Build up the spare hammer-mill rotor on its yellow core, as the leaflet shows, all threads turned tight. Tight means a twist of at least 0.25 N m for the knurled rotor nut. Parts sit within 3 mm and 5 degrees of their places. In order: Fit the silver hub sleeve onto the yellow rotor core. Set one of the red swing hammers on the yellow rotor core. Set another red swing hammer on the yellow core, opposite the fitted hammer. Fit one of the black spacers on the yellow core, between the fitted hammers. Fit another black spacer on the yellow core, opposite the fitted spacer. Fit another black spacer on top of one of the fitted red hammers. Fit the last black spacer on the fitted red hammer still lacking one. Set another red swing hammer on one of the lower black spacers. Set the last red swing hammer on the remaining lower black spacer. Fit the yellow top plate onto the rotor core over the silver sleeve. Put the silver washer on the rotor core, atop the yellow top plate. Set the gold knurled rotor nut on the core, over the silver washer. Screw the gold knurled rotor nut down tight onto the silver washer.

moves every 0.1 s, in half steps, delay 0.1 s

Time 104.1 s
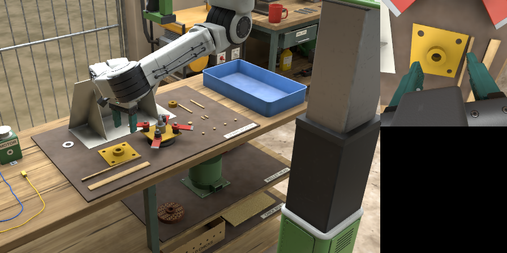C529 R437695588501600500586499449064e459613512

R476556492500484502500
R490542498
R500522500
R500506500500500500500
hold
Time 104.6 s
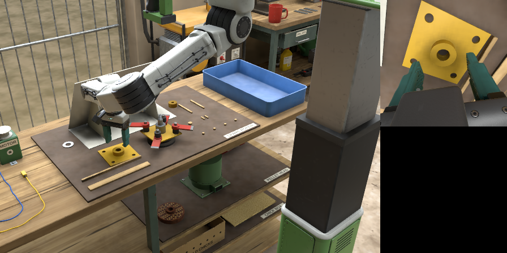C529 R431707585500600500593500463064e461621513

hold
hold
hold
R502514500
R502530500
R502540500
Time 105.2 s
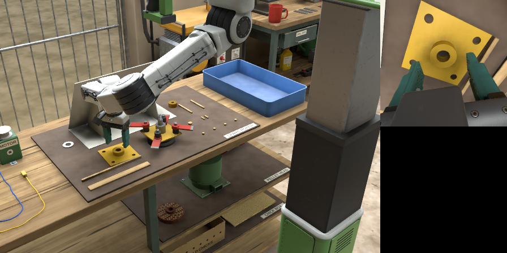C529 R431709585500600500593500463064e461621513

R500538500e500514510
R500532500
R498522500
R500512500
hold
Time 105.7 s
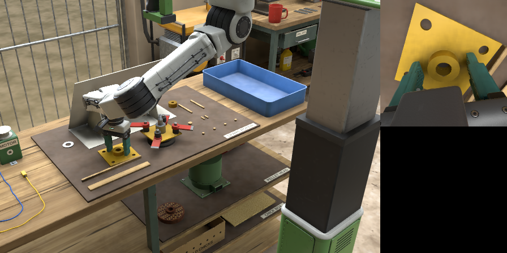C529 R431717585500600500593500463064e461626516

hold
R502500500500500502468
hold
R500498500500500500500
hold
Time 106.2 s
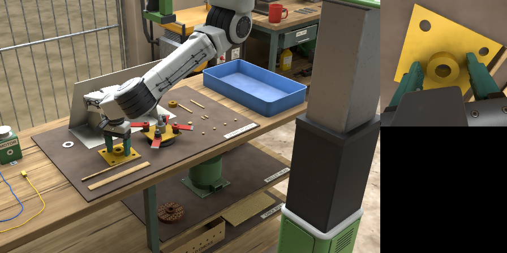C529 R431717585500600500593500463061e461626515

hold
hold
hold
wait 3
R500480500
R500456500
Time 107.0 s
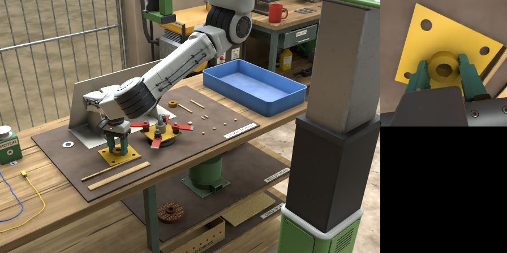C529 R431717585500600500593500463044e461625515

R500422500
R502398500
R508388506
R520394514500498500500
R543412529e486458500
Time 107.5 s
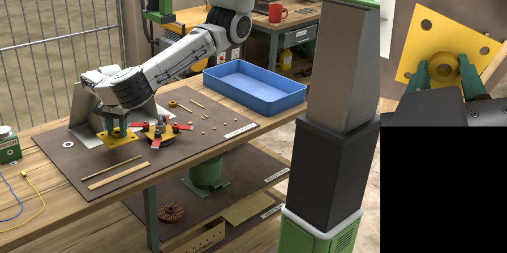C529 R433693587500600500593500463044e459614511

R563430541500496500500e482470512
R579454552500496500500e477488526
R587472558500496500500e475506535
R591486558500496498500e475520545
R591492558500496498500e473526553
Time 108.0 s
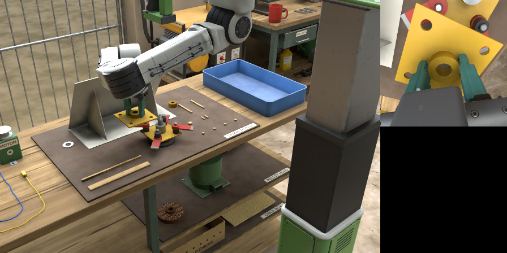C529 R451683598499600500594500466044e455611515

R585496554500496500500e475530557
R573498550502496500500e479528558
R553504535e487522544
R532510521500498500500e493520528
R514506508e498510512
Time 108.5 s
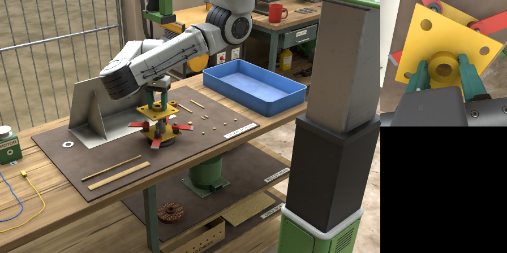C529 R469684610500600500595500470044e449618529

Re498500504
hold
hold
R500506498
R500516498
R502520500
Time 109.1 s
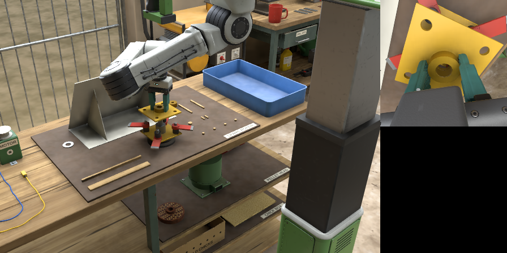C529 R470686611500600500595500470044e449620531

R502520500
R500522500
R500524500
R500524500
R502524500
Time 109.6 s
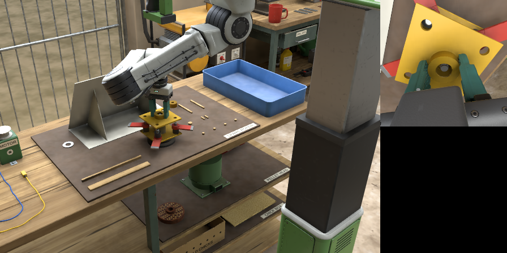C529 R470693611500600500595500470044e451623531

R500520500
R500514500
hold
R500498500
R500496500
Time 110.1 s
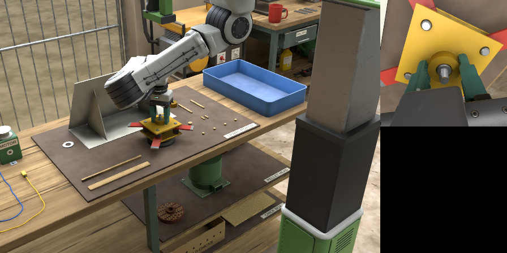C529 R470699611500600500595500470044e452626531

hold
hold
R500500500500500498514
hold
R500498500500500500500
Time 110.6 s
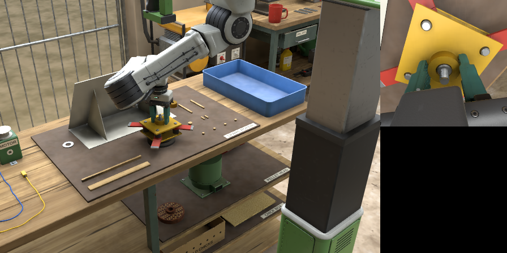C529 R470699611500600500595500470044e452626531

hold
hold
hold
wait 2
R502476498
R498454498
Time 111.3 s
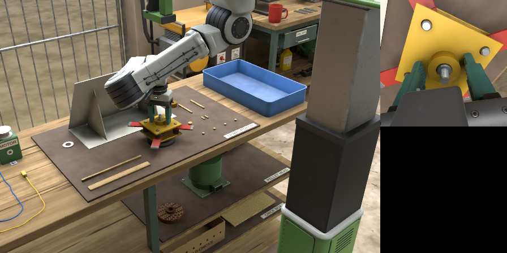C529 R470697611500600500595500470058e452625531

R476442488502502500500
R449446475502504498500
R425468460504506498500
R409494454504508498500
R399508450504508498500
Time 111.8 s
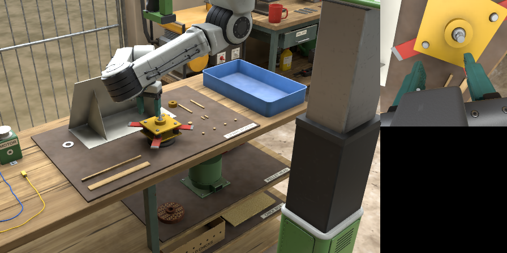C529 R458687605501600502594500467058e452617523

R397510448504508496500
R399510448504508498500
R399510448504508498500e512486476
R399510450504508498500e506490486
R397512450504508498500e502498496
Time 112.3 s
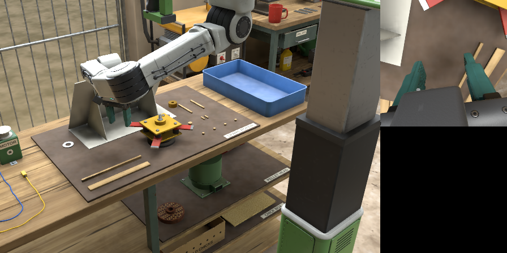C529 R431690591504600506592498460058e457613513

R397514458506508500500e496506508
R395518468504508500503e486510524
R392524486504508500500e473516545
R390528502504508498504e465522567
R392532514506510498500e460522583
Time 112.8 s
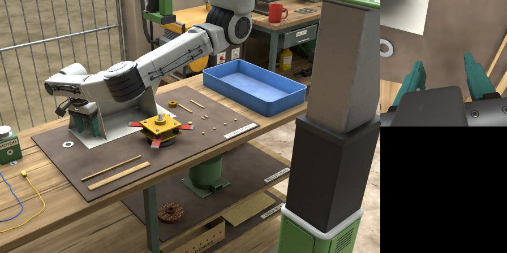C529 R400696583507599510588498453062e453615521

R397534526506510500500
R413532552504510500500
R434530577504508500500
R460538585504508500500
R480548576504506502500
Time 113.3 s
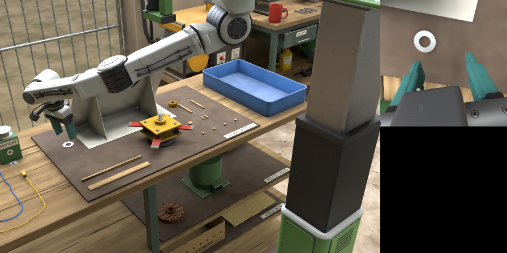C529 R381703595510599514584499447062e444620545

R495550552502504502500
R502542524
R502524506
R500508502
hold
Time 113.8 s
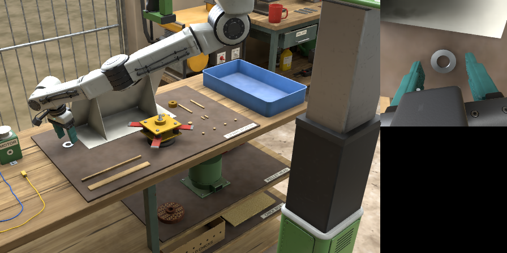C529 R380713603510598515583500444062e444626562

hold
hold
hold
R502514502
R504528504
R504530506
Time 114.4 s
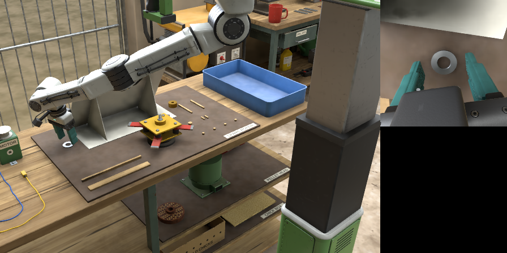C529 R380715604510598515583500444062e444626563

R502520504
R502512502
hold
R500500500
R500500500500500500468
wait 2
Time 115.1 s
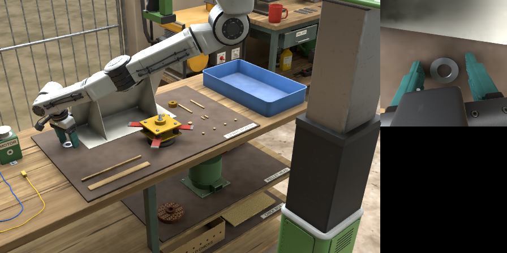C529 R380719604510598515583500444062e445629567

hold
hold
hold
hold
hold
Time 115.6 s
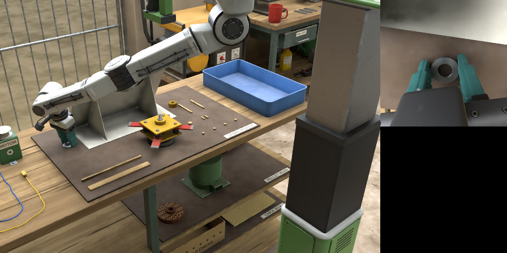C529 R380719604510598515583500444040e445629567

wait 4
R500500502
hold
hold
hold
R500478500
R500452498
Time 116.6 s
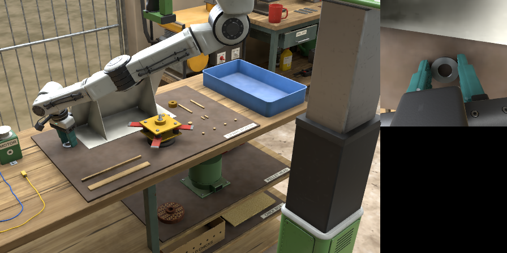C529 R380719605510598515583500444040e445629568

R500424484e485460430
R503414466e488452418
R511430434
R524454410
R552468415
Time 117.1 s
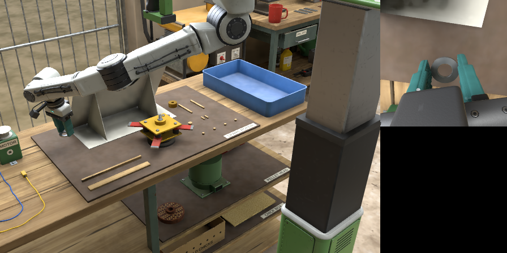C529 R381701595509599514583500444040e443620549

R577468440e540484383
R599468470e544482395
R610468488e542484413
R614470506e539486429
R612474516
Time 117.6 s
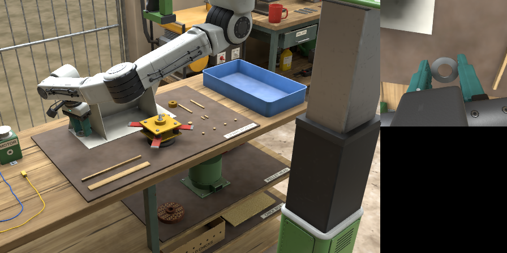C529 R404693584509599515583501445040e454616520

R611478528
R609480538
R607484546e508498488
R605488550
R603488552
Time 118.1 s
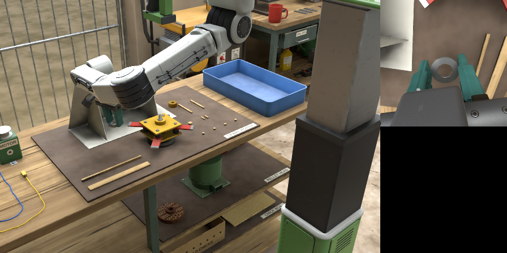C529 R432688593509599515583501445040e460615510

R603490554
R603490554e486510524
R601490554e479510534
R597490550
R587492544
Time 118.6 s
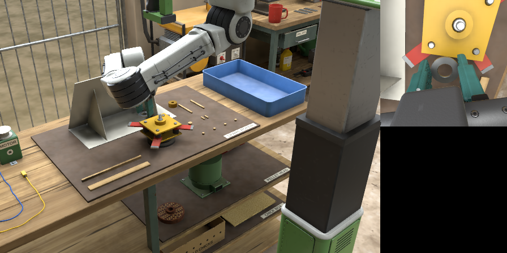C529 R459686607509598515583500444040e458617515

R563500531
R538510519
R516510508
hold
R500500500
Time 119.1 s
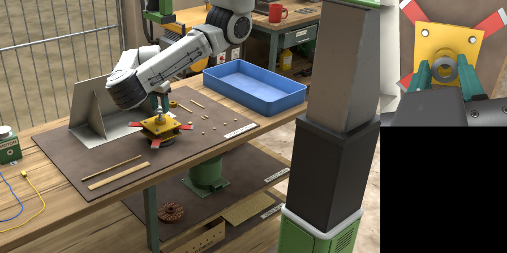C529 R471687612510598515583500444040e455622522

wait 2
R500510500
R500520498
R500528498
R500528500
R500526500
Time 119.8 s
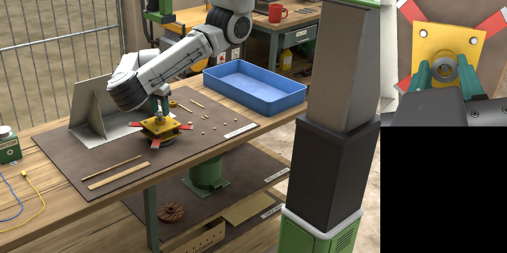C529 R471690612510598515583500444040e456624522

R500520500
R500510500
hold
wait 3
R500500500500500500516
hold
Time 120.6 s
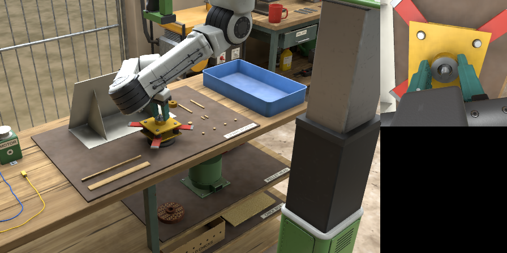C529 R471695612510598515583500444040e457626522

hold
hold
hold
hold
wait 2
R500480500
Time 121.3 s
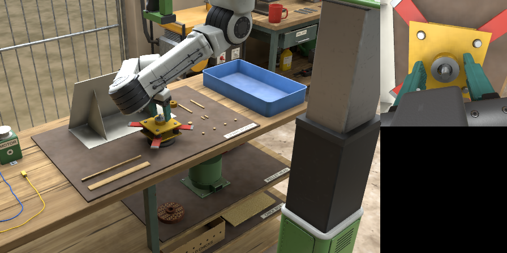C529 R471695612510598515583500444056e457626522

R500460500
R500454498
R500464498
R500478500
hold
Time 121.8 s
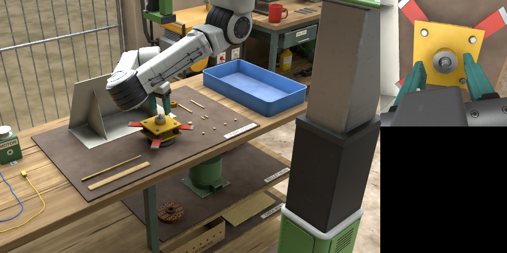C529 R471687612510598515583500444056e455622522

hold
hold
B500498500
B498492500
B496484500
B495476500
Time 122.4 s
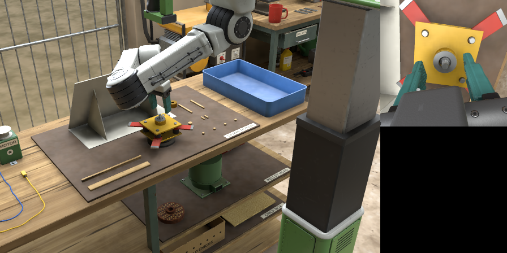C529 R472686613510598515583500444056e456622522

B493468500
B491461500
B490455500
B489450500
B488446500
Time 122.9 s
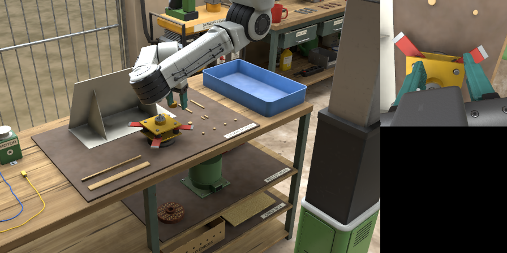C529 R489686621510598515583500444056e473622531

B488444500
B488444500
B488444500
B488446500
B488449500
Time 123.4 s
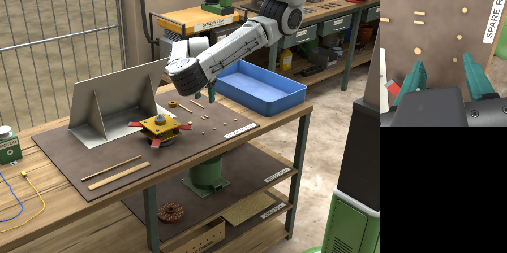C529 R517686634510598515583500444056e501622544

R500500500 B489454499
B491460499
B493466500
B494473500
B496481500
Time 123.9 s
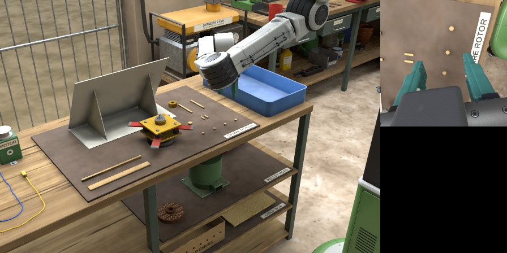C529 R539686645510598515583500444056e523622555

B498490500
hold
hold
hold
hold
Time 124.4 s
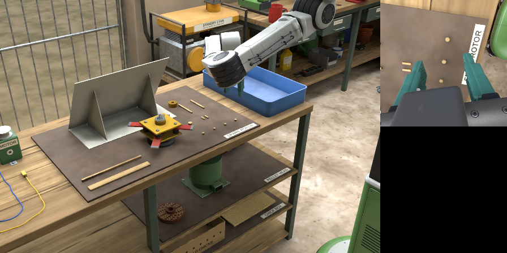C529 R544686647510598515583500444056e528622557

R488506518496484500500
R475514539492466502500
R461522565490446504500
R450528577490432506500
R442532583490424508500
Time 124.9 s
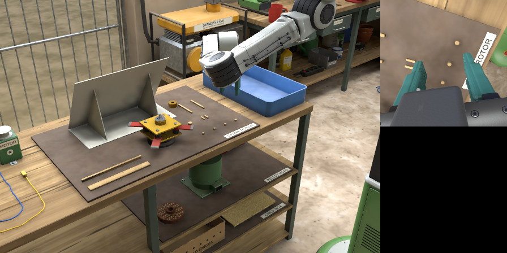C529 R538689657505599511595499470056e524628571

R438532581490422508500
R432532575492422510500
R425532564494422512500
R417534554498422514500e499516570
R411534542500422514503
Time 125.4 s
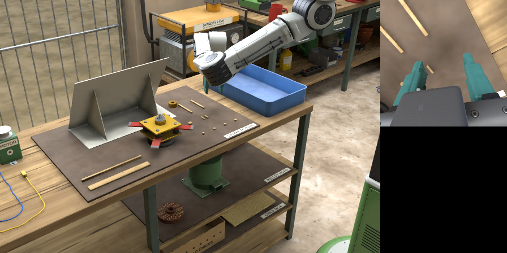C529 R522697675493600503595505532056e522635590

R403534530500422516500
R400532520502422516500
R402528514504422518500
R412522510506422520500e503502544
R428514511508424522500e501498544
